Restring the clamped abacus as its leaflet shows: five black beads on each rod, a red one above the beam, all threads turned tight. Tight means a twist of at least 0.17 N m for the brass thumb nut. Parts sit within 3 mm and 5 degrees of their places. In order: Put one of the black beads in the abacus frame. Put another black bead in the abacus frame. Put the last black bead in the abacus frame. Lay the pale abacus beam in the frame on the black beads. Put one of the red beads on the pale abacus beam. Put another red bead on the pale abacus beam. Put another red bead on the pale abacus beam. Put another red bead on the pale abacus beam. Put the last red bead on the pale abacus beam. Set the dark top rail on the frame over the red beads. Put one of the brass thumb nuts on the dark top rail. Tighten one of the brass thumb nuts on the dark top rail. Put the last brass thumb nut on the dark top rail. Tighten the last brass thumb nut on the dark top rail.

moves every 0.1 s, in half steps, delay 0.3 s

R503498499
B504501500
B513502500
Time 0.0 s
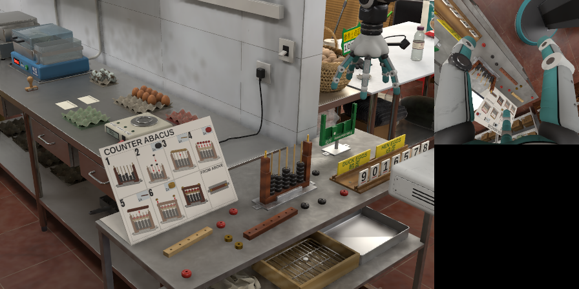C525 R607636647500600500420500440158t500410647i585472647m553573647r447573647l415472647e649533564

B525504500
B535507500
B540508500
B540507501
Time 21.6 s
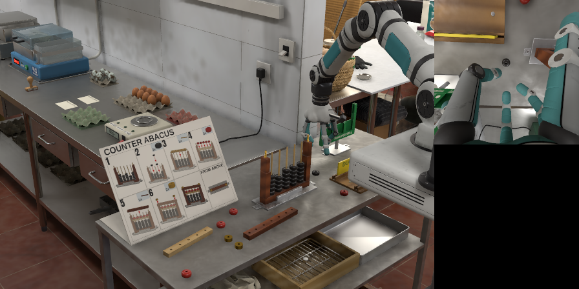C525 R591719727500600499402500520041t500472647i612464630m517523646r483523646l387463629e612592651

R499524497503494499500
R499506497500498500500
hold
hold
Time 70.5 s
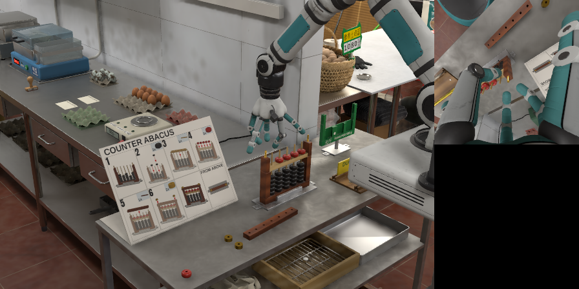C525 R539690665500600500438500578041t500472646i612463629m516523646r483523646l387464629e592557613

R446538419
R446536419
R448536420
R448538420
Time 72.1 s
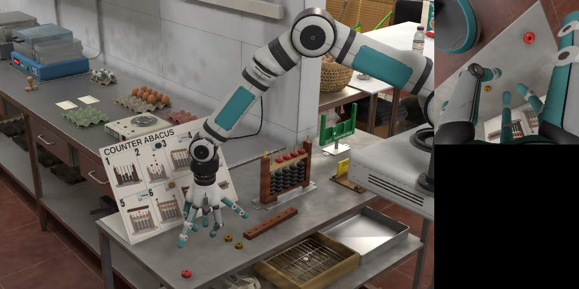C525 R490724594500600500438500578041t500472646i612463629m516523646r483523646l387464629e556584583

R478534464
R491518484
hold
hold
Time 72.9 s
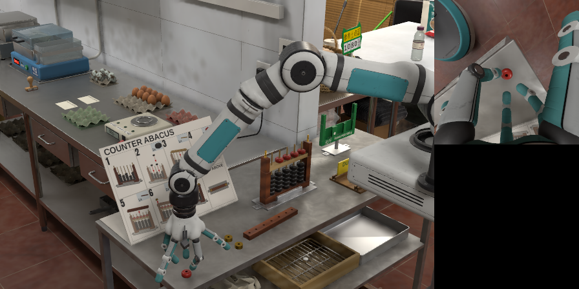C525 R478737577500600500438500578041t500472646i612463629m516523646r483523646l387464629e549600574

R503538499500498500500t500508500m495493500r505493500
R503520499t500505500m497496500r503496500
R503504499t500505500m497496500r503496500
Rt500502499m499499499r501499499
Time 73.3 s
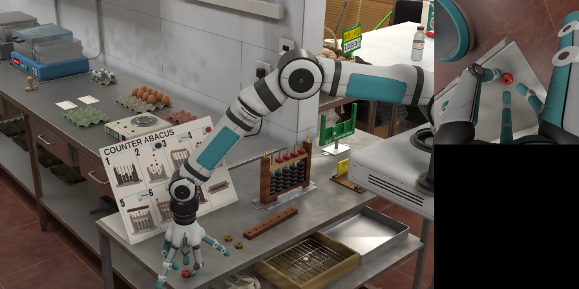C525 R478743577500600500438500578038t500473646i612463629m516522646r484522647l387464629e548606574

Rt500505498i498501502m497496498r503496498l503501503
Rt500508496i494502505m495494497r504493497l506501505
R503498499t500509496m495493497r505493497l506502505
R504494501i494502505l506502505
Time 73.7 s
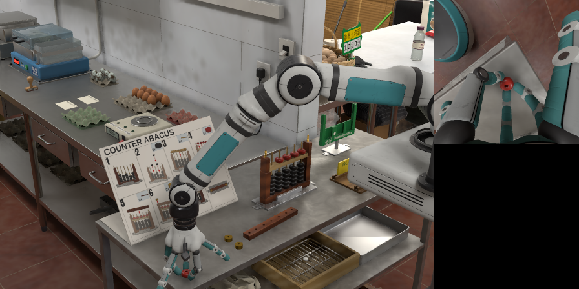C525 R478746577500600500437500578026t500480646i612463629m512517646r488517646l387464629e548608574

R512482511i494502505l506502505
R519466525i494502505l506502505
R532452545i494502504l506502504
R543444562i494502504l506502504
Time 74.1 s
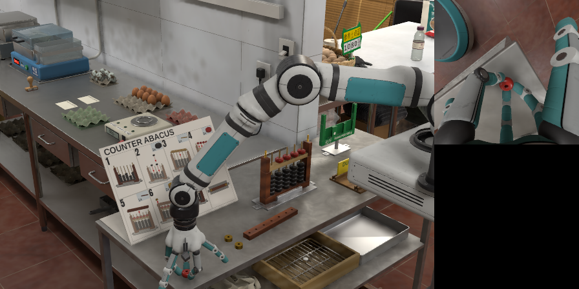C525 R478746577500600500437500578022t500482646i607465634m511515646r488516646l393465634e548608574

R551444572i494502504l507502504
R554446574i493502504l507502504
R555448577l507502504
R555448577l506502503
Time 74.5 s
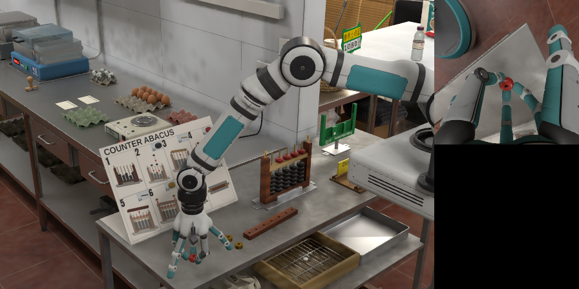C525 R484737586500600500437500578022t500481646i599468640m511515646r489516646l400468639e551596580

R556450578i497501501
R556450578
R556452578i497501501
R556452578
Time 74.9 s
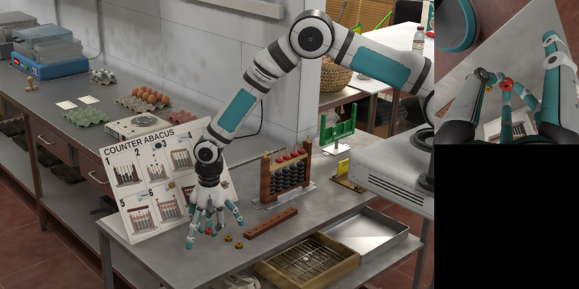C525 R495726603499600500437500578022t500481646i593470643m511515646r489516646l408470644e558583589

R556452578
R556450578
R556452578
R555452577
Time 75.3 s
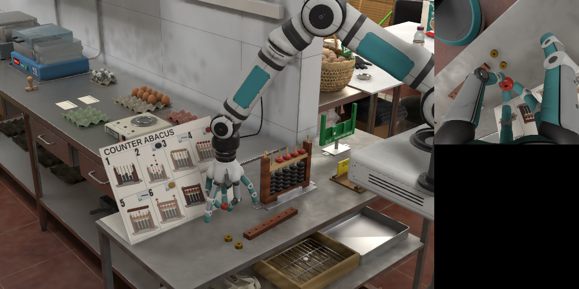C525 R507716620499600500437500578022t500481646i590471645m511515646r489516646l410471645e566573598

R555452577
R556452578
R556454578
R555454580
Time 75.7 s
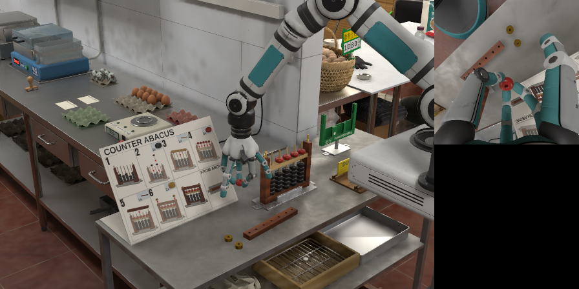C525 R518706637500600500437500578022t500481646i589471645m511515646r489516646l410471645e576565605

R557456581
R558462582
R558470582
R555480577t500507496r506495496l501500500
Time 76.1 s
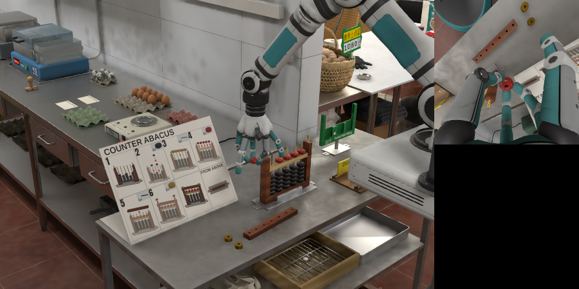C525 R530696655500600500437500578022t500482646i589471645m511515646r489516646l410471645e586560611

R542500557
R527518535
R513516516
hold
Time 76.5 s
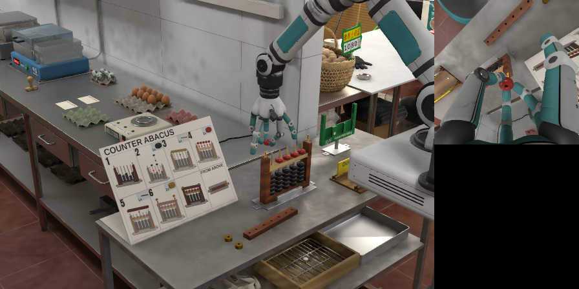C525 R541689672500600500437500578022t500481646i589471645m511515646r489516646l410471645e593558617

hold
hold
hold
hold
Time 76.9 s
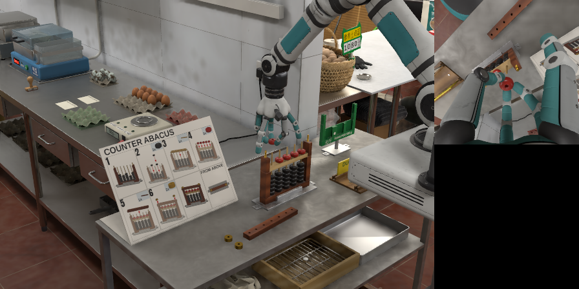C525 R545692677500600500437500578022t500481645i589471645m512515646r489516646l411471645e594561620

R503516499
R503534499
R503538499t500507497m494495496r504494497
R503534499t500505498m496496497r503496498
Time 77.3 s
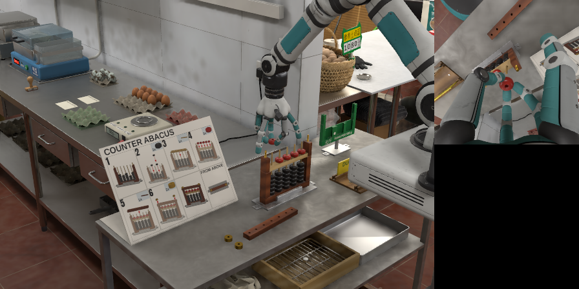C525 R544692677500600500437500578022t500481645i589471645m512515646r489516646l411471645e594561620

R503536499t500502499m499499499r501499499
R503542499t500500499m501500501r501501500
R503546499t500499500r500501500
R503544499m501501500
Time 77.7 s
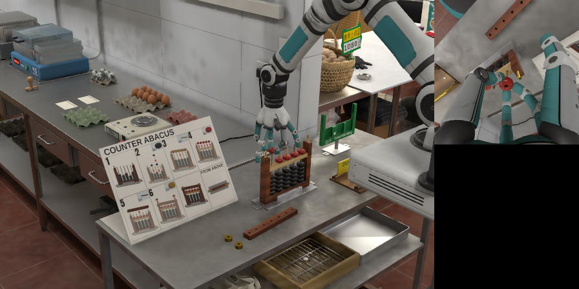C525 R544701677500600500437500578022t500481646i589471645m511515646r489516646l411471645e591565623

R503526499t500499500r499501500
Rt500497499i502500499m502503499r498503499l498500499
R504498498t500494500i509497495m503505500r497504500l491497496
Ri516495491r497504500l485495491
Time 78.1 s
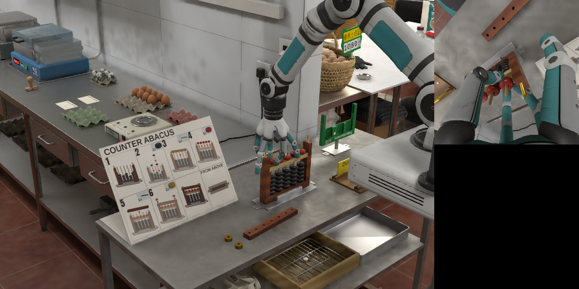C525 R544711677500600500437500578025t500480646i589471645m513516647r488517646l411471645e588571626

Rt500496501i516495490r497503501l487496492
Ri513496490l488496491
R503488499t500496500i508497493m502503500r497503500l491497494
R503470499t500496500i506498495m502503500r498503500l493498495
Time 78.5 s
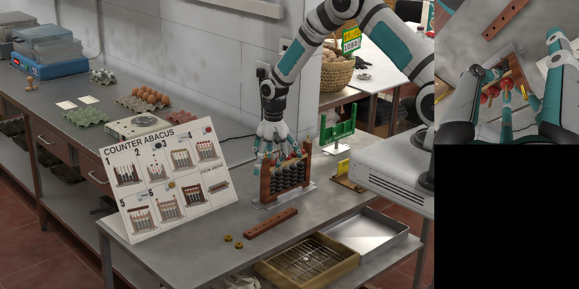C525 R545711677500600500437500578036t500474646i601467639m515521646r486521646l401468639e588571626

R502446494m502503500l495498496
R501424484
R499420466
R498432441500498500500
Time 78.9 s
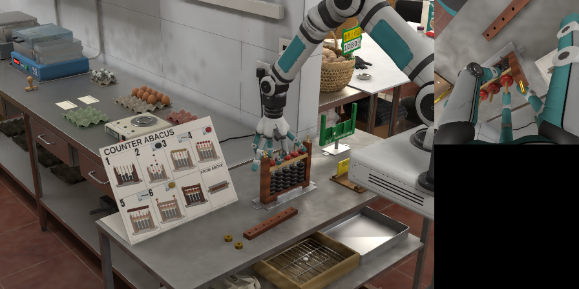C525 R544707677500600500437500578043t500470646i612464630m517523646r483524646l389464631e589569625

R497460421500496500500
R495496410498494499500
R494528412498494499500
R494550419498494499500
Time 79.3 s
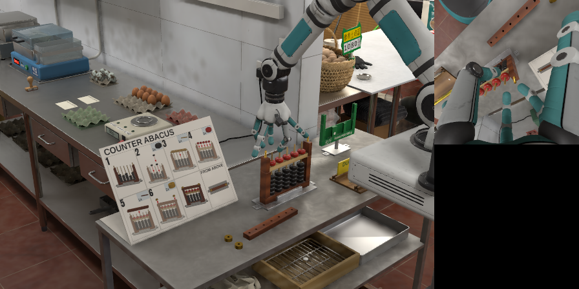C525 R544692668500600501436499577045t500469646i613463629m518525647r482525646l388463630e593558617

R497568433499494502500
R501582448
R503590463
R499594476
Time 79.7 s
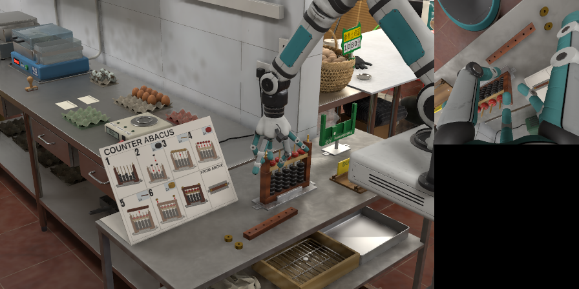C525 R542699649501600500433500574045t500469646i613463629m518525647r482525646l388463630e590555609

R500594486
R503592492
R504580498
R504560498
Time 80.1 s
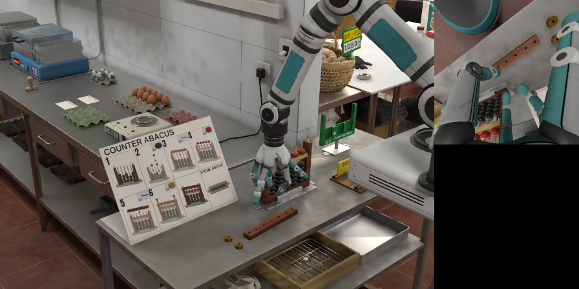C525 R542720642500600500432500574045t500469646i613463629m518525647r482525646l388463630e581565613

R503536499
hold
hold
hold
